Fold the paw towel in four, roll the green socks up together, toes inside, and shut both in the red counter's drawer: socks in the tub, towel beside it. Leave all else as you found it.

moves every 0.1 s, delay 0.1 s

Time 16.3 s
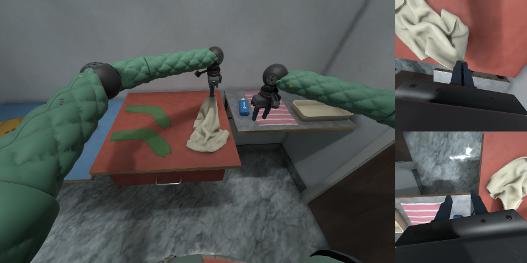C546 R575620387500600500402500478044e670566304 L520619440500600500499500600003e420556360 E497545

L477471527e514492501
L473473528e514493502
L469482527e513498501
L466485527e511498500
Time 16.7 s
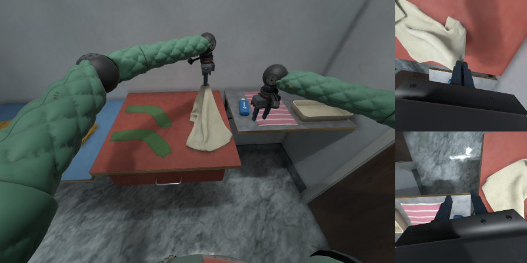C546 R575620387500600500402500478044e670565304 L511607451500600499499501600003e421549360 E497545

L463488527e513499501
L464489526
L464490526
L466489526
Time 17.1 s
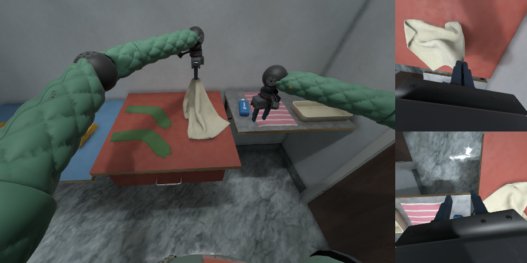C546 R575621387500600500402500478044e670565304 L497604463500600499499501600003e421548360 E497545

R499498499 L472491520
L479493514
L489495506
hold
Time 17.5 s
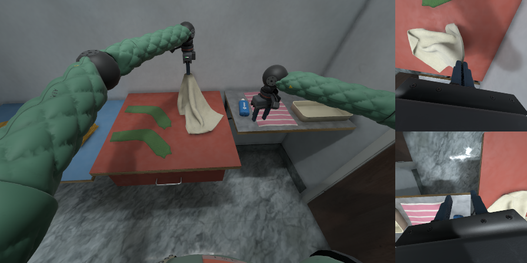C546 R575621387500600500402500478044e670565303 L487602472500600499499501600003e423547360 E497545

hold
hold
hold
hold
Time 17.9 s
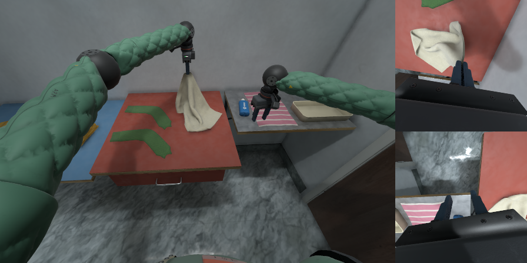C546 R575621387500600500402500478044e670565304 L486601472500600500499500600003e423547360 E497545

hold
hold
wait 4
R495500506
R489502514
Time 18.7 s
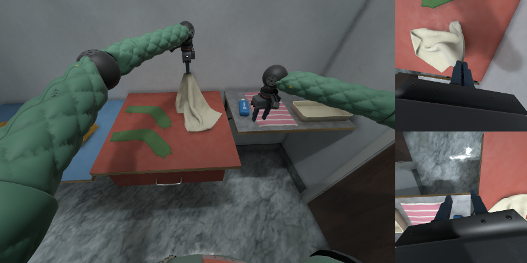C546 R575621387500600500402500478044e670565304 L486601472500600500499500600003e423547360 E497545

R481505527
R475508537
R472509543
R472509544501500499500
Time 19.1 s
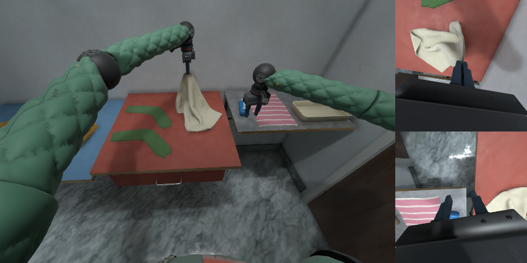C546 R567624400500600499402500478044e663568313 L486601472500600500499500600003e423547360 E497545

R472509544
R471509544
R471509544
R472509544
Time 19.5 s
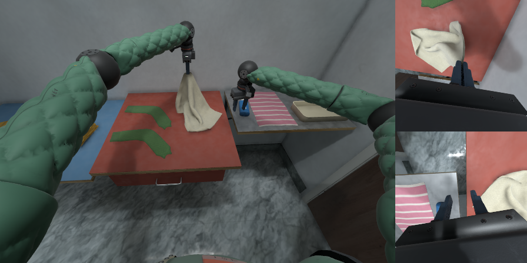C546 R556628418500600499402500478044e649572328 L487601472500600500499500600003e423546359 E497545

R471509545
R471509545
R472509544
R474508541
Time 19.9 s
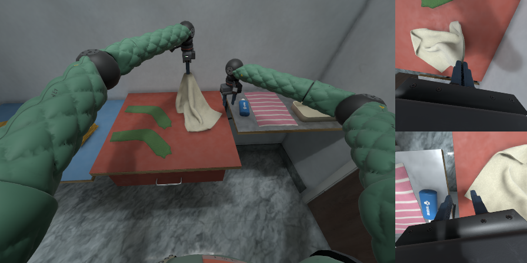C546 R546633437500600499402500478044e632574340 L487601471500600500499500600003e423546359 E497545

R479505532 L499498497
R486502521
R494499510
hold
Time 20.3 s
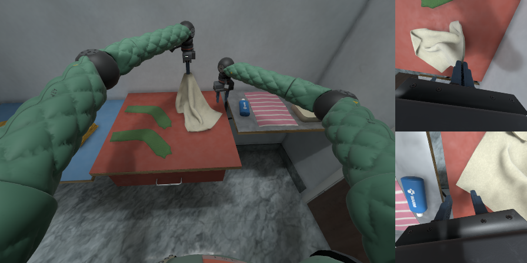C546 R539636449500600499402500478044e618575348 L487601471500600500499500600003e423546359 E497545

R499498499
hold
hold
hold
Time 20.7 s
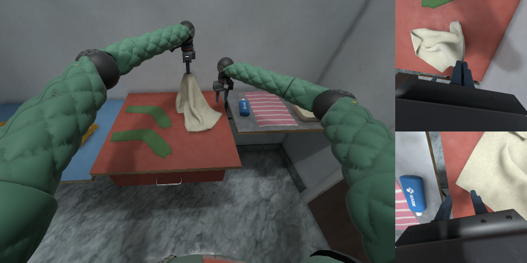C546 R538636449500600500402500478044e617575349 L487601471500600500499500600003e423546359 E497545

hold
hold
R500506499
R501516499500499500500
R503532499
